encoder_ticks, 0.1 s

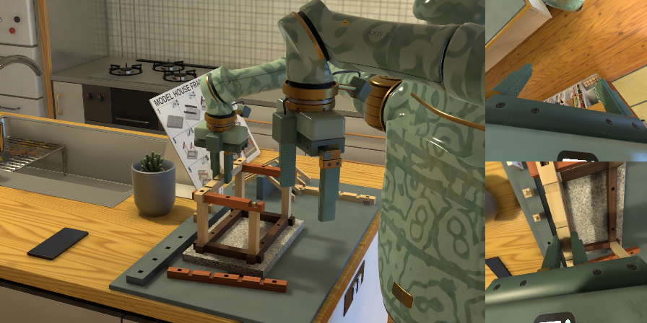R joints 94 96 -91 117 125 -113 12, 312 -487 168, -4 -5 -100, -72 69 -1, 18. L joints 137 29 -107 100 163 -109 100, 398 117 379, 0 0 -100, 0 100 0, 110. Torso joints 425. Base. Camera 771 872 732, -33 -88 -34, -94 35 1
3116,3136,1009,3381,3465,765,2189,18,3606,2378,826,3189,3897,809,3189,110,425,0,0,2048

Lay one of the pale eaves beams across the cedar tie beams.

3112,3134,1005,3381,3457,775,2187,0,3606,2378,826,3189,3897,809,3189,110,425,0,0,2048
